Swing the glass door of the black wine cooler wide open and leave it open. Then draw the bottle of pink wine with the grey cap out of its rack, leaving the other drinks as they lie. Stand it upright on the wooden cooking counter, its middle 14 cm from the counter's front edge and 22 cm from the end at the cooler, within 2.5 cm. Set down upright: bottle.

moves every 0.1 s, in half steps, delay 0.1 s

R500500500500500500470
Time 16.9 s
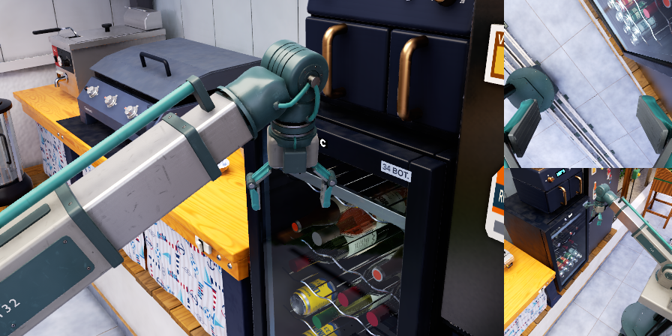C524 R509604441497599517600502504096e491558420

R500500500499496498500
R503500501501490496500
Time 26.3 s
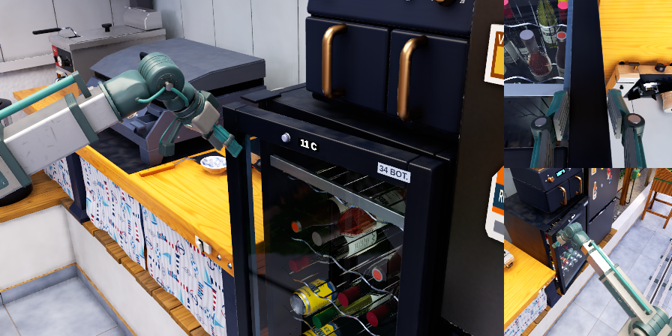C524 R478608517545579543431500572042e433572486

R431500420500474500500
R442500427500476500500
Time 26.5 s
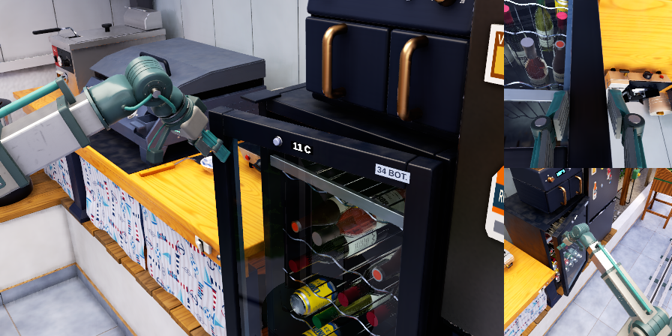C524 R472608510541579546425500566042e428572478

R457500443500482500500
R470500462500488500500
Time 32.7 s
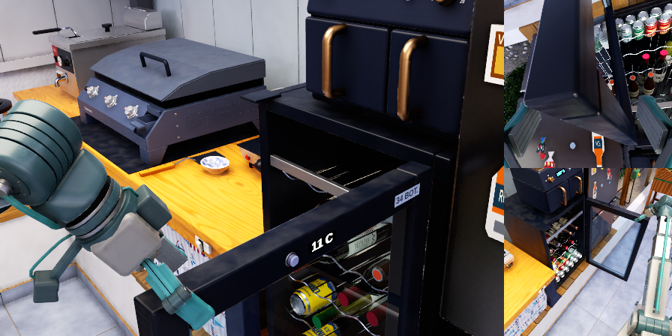C524 R478591371553582521464500593096e429555371

hold
hold
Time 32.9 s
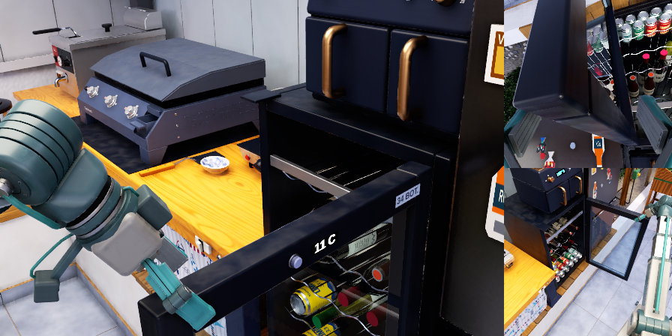C524 R479591371553582521465500593096e429555371

R500490500
R501476502499500498500
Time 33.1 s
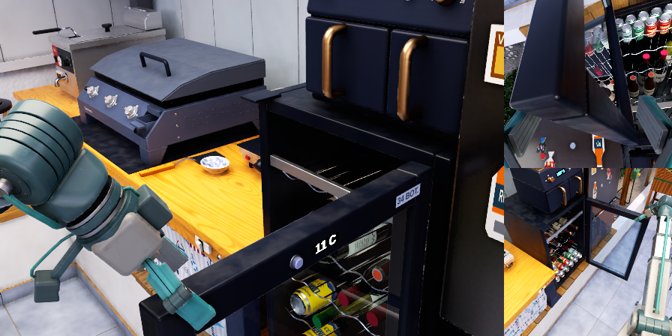C524 R479591371553582521465500594096e429555371

R501456508
R498440520501500496484
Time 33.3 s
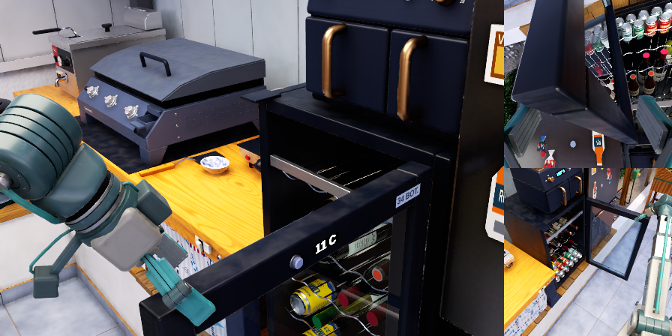C524 R479589371554582520465500594096e429554371

R495438542503500495500
R491446568504500492500
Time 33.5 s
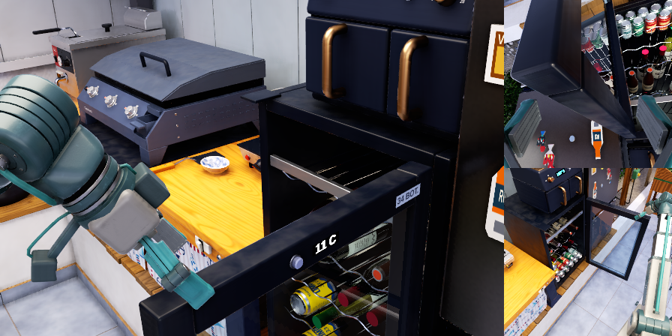C524 R479584373554581520465500594096e429551372

R489464599503498491500
R488486622505496490465
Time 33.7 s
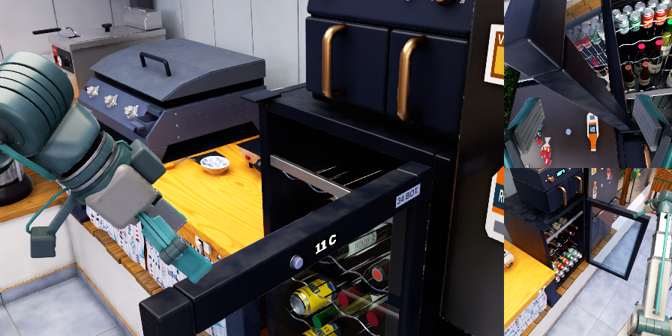C524 R478580378556580521465500594085e428547376

R493510631505496490500
R504532632505494490500
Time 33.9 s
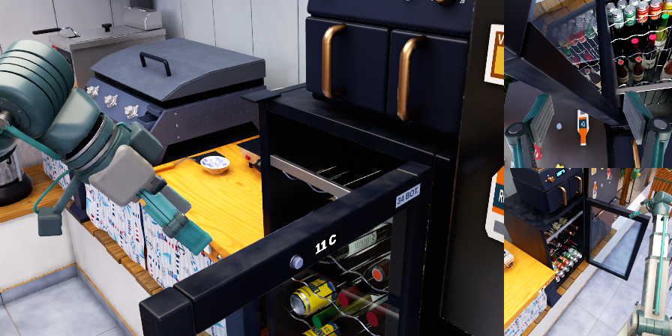C524 R477579388558578523464500593067e426547383

R519552626505494490500
R531570623505492490500
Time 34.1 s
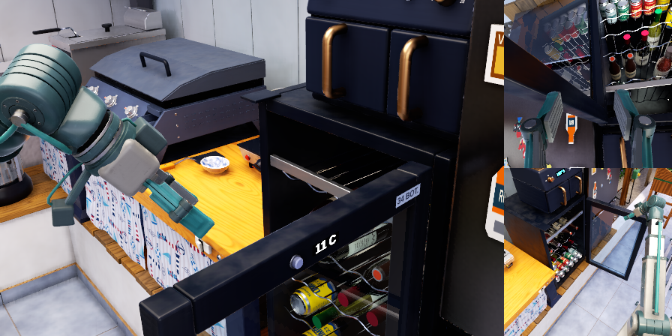C524 R477582398560576524462500593055e424550392

R538580620507492489500
R541586617507492489500
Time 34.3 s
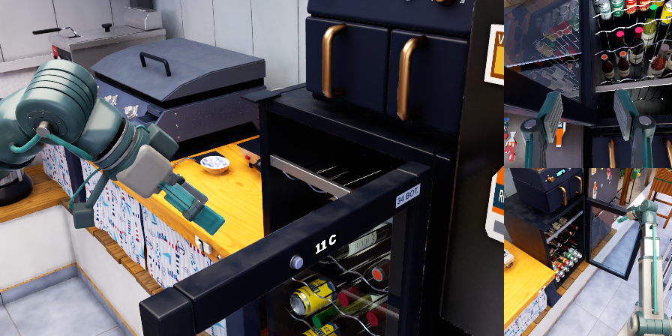C524 R480587408561575526461500592055e424555399

R543586616507492489500
R545586616505492490500
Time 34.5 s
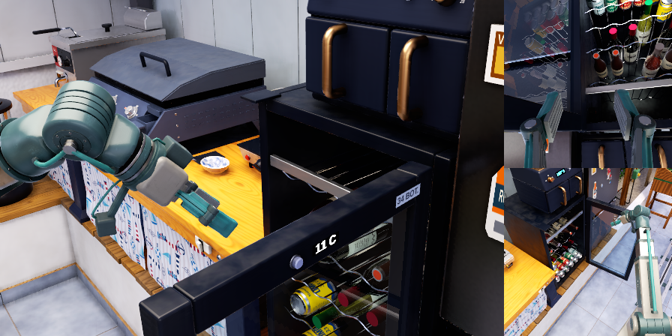C524 R483594417563572529459499591055e425562406

R545588616505492490500
R545588616505492490500
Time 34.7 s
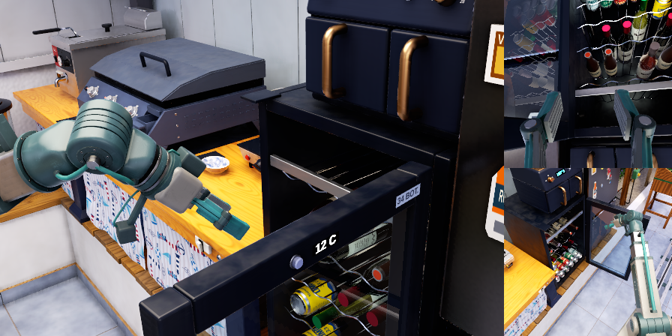C524 R487601427564570531457499590055e427569413

R543588616506492492500
R545588616506492492500
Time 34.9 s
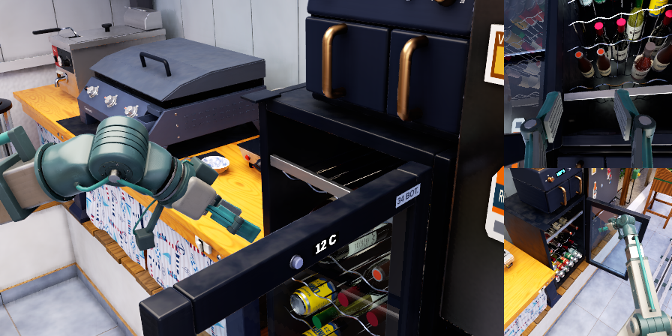C524 R490608436565568534455499589055e429576419

R545588616506492492500
R545590616505492490500
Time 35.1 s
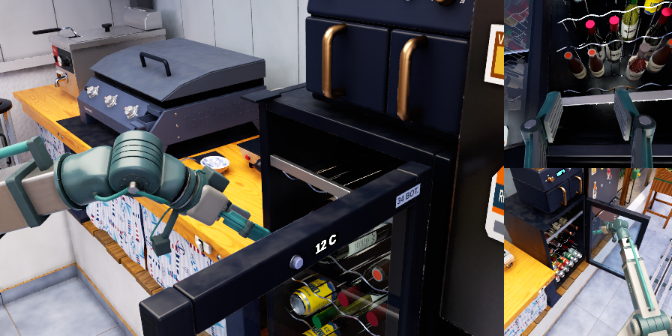C524 R494615445566566536453499588055e432583426

R545590616505490490500
R545588616505490490500
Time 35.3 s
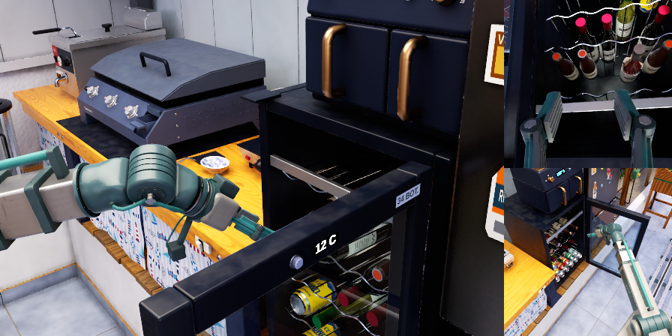C524 R497622454567564538451499587055e434589432

R545588616505492490500
R545588616507492489500
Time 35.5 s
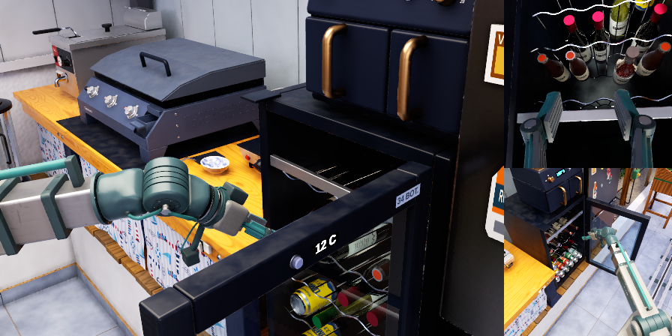C524 R501629463568561541449499586055e437596438

R545590616507492489500
R545590616505492490500
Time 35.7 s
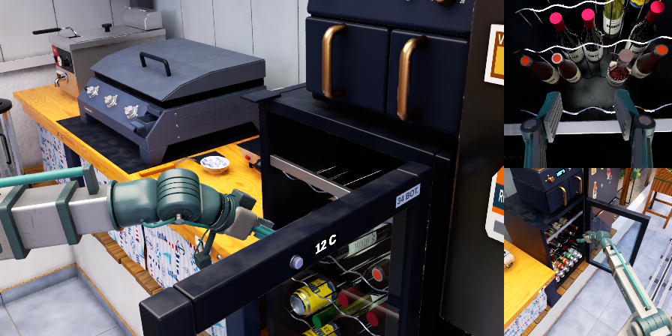C524 R504636473568558544447499585055e440603445

R547590615506492492500
R546588613506492492500
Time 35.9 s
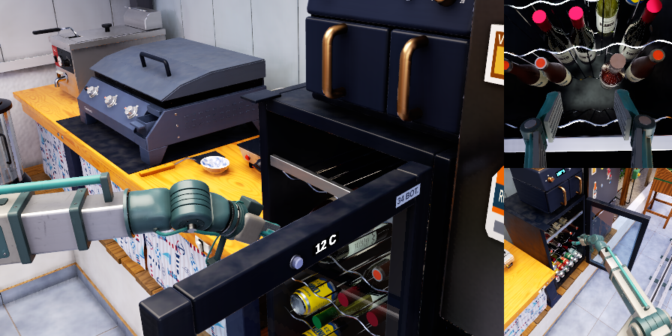C524 R508643482569556546445499584055e443610451

R543584608506492492500
R539576599504492492500
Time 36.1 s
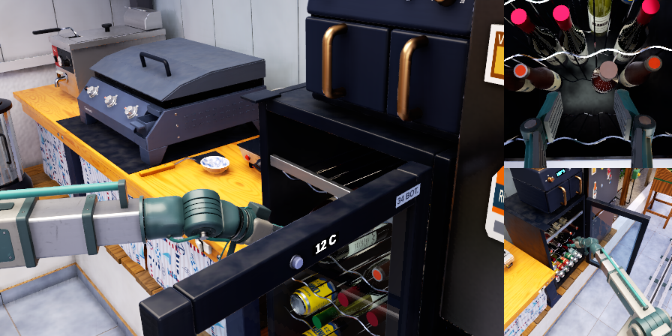C524 R512650491569554548443499582055e447617458

R531560578502494493500
R521544556503496495500
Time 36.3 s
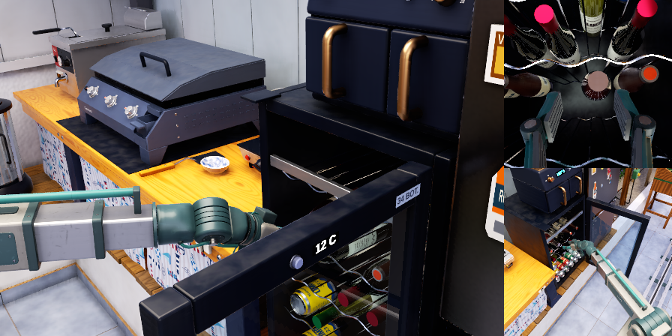C524 R515656499569552550441500581055e450623464

R511524532
R505512515
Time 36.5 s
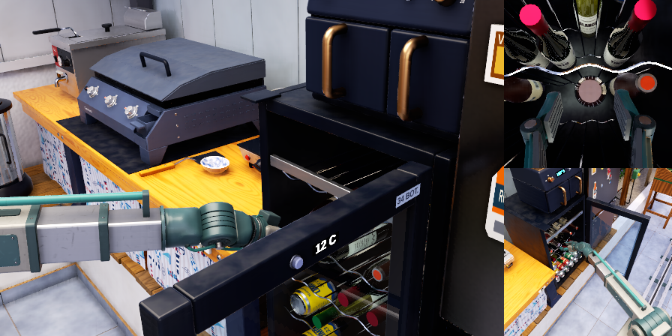C524 R516659503570550551441500580055e452628468

hold
hold
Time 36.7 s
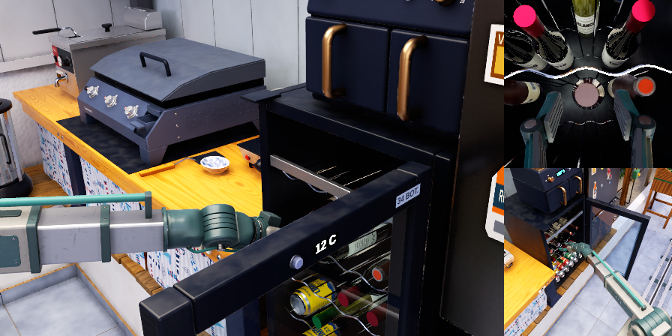C524 R517660504570550552440500580055e453629469

hold
R508502506
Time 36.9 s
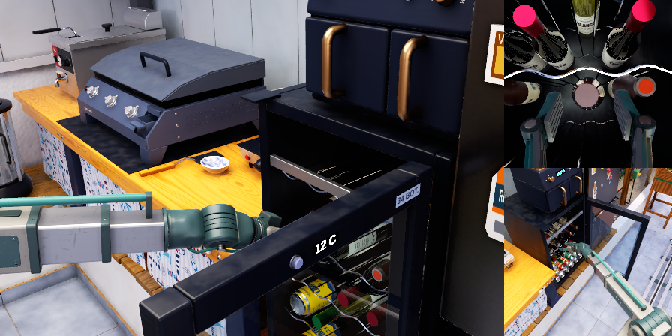C524 R517660504570550552440500580055e453629469

R519504513
R538508525
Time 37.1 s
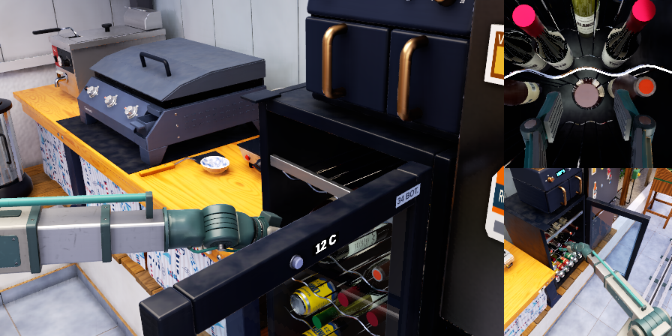C524 R517660505570550552440500580055e453629470

R554512537
R563514544
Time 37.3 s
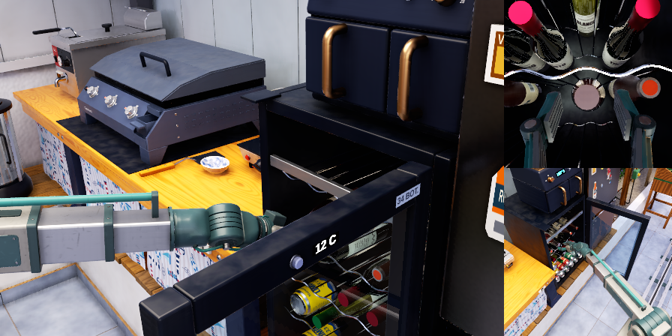C524 R520661507570550552440500580055e455630471

R567514547
R561512543
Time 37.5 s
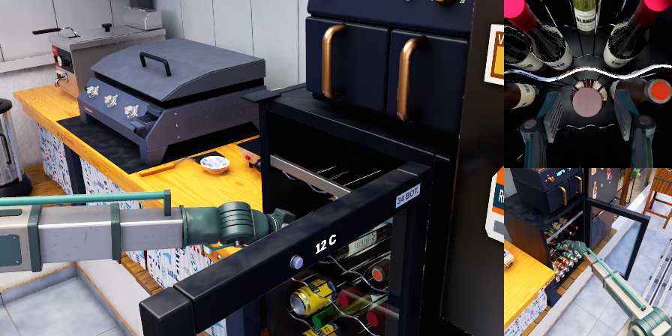C524 R525662510570550552440500580055e460631474

R550508536
R536506526
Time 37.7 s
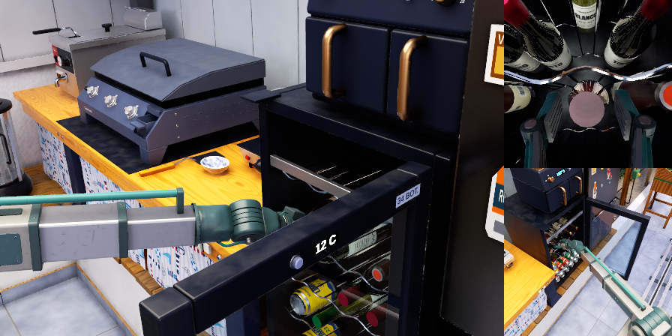C524 R530663514569550552440500580055e466632477

R523504518
R514502510
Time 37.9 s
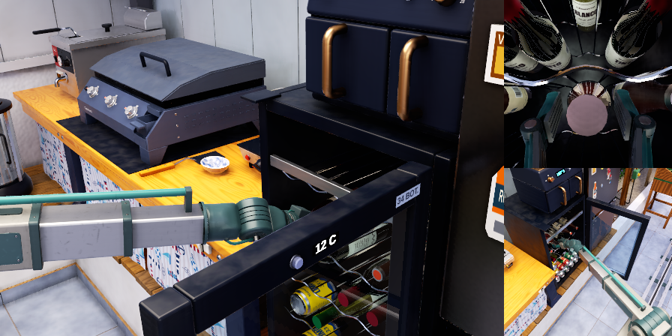C524 R533663516570550552440500580055e469632480

hold
hold
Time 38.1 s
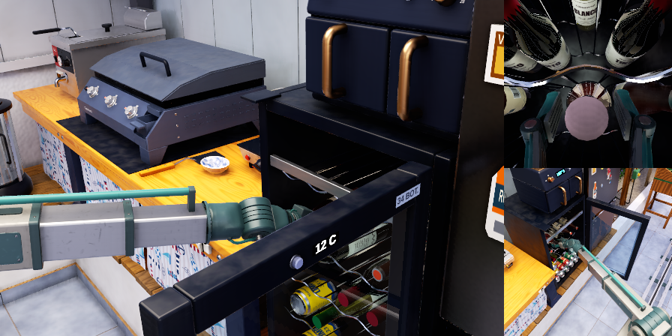C524 R534664517570550552440500580055e470632481

R500500500500500500460
R500500500500500500460
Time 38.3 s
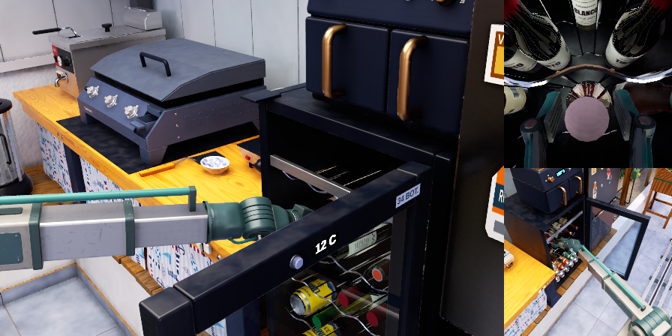C524 R534664517570550552440500580055e471632481

R500500500500500500460
R500500500500500500460
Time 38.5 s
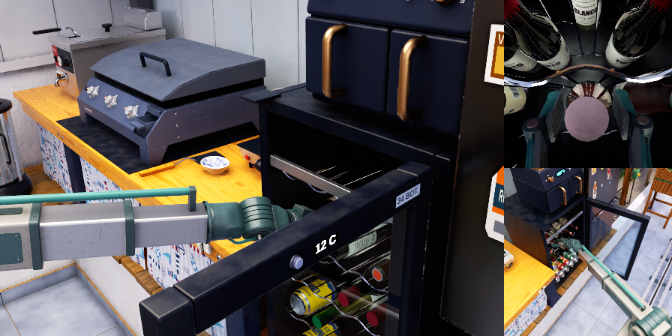C524 R534664517570550552440500580048e471632481

R500500500500500500460
R500500500500500500469
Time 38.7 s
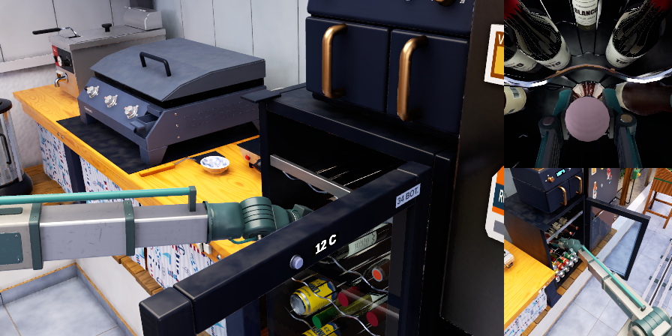C524 R534664517570550552440500580031e471632481

hold
hold
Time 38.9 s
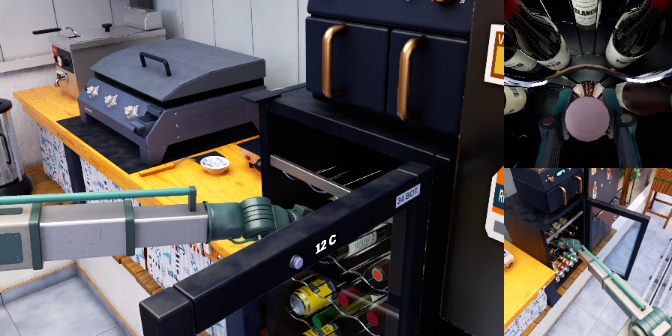C524 R534664517570550552440500580030e471632481

R495498497
R489496493501500502500
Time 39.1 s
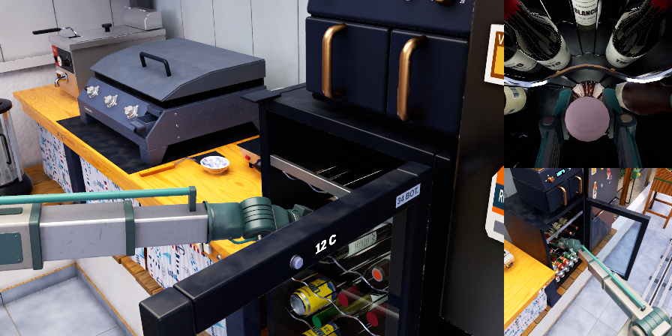C524 R534664517570550552440500580030e471632481

R476492485503500508500
R465486476508500512500
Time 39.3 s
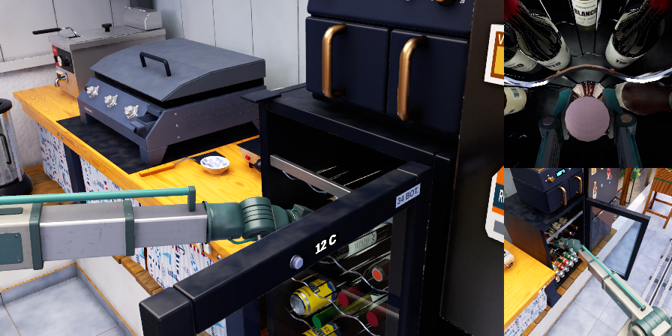C524 R534664516569550552440499580030e470632480

R456482468517500520500
R451482466527500523500
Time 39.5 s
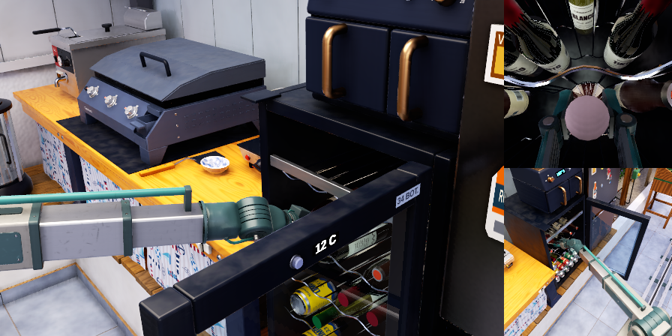C524 R531663514567552553441495580030e469631479

R450484464532500527500
R451488466537502530500
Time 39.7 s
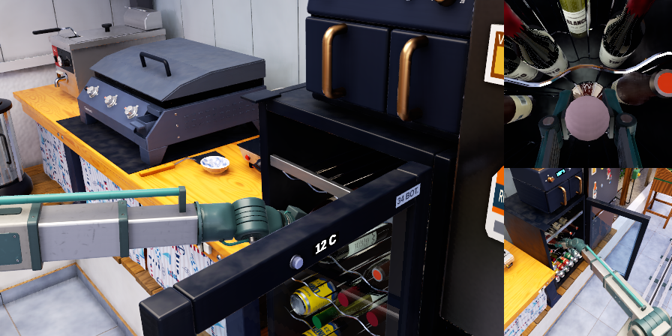C524 R527662512564553556441485580030e467630475

R454488469540502531500
R456488470541504533500
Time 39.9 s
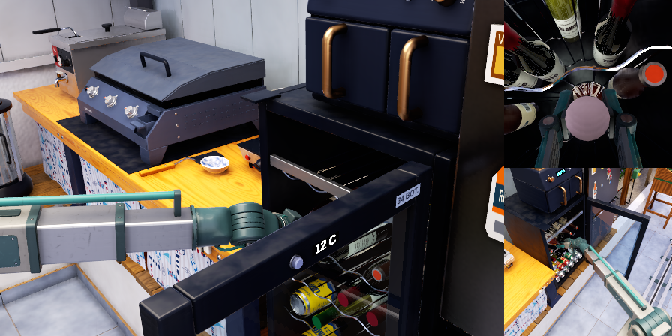C524 R524661509559552561443473578030e466629470

R457488472541504533500
R459488472541504533500
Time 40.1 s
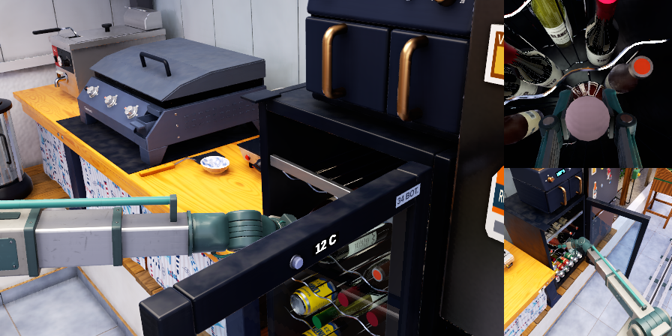C524 R520661507555550567447459574030e464629466

R459486474541504533500
R461482471541504533500
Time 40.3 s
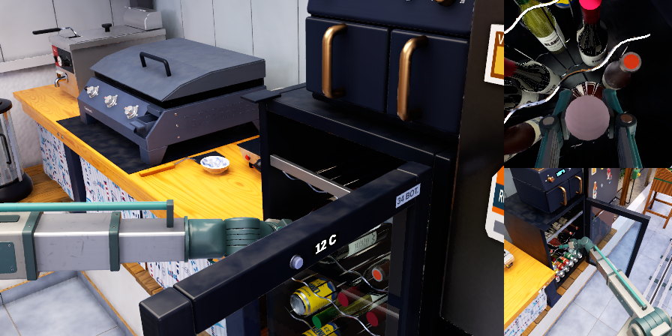C524 R517660505551548571452447570030e463630462

R461482473539504533500
R461480473539504533500
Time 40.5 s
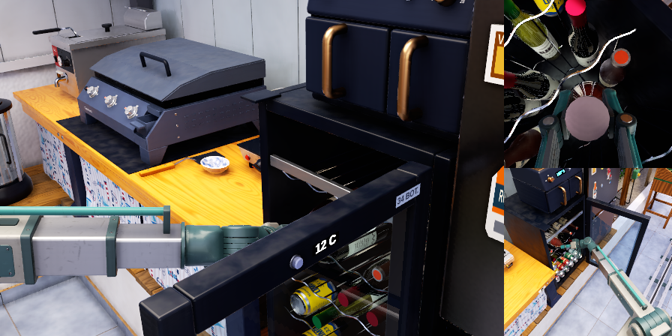C524 R514659503548544576459435564030e462631458

R459478474539504533500
R459476474539504535500
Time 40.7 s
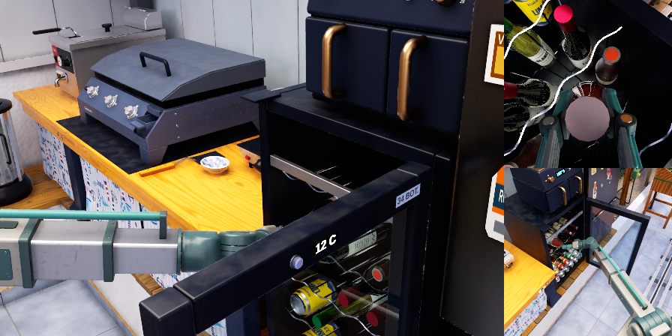C524 R511658501545541580466425557030e461631454

R461474473537506536500
R462470475536506537500
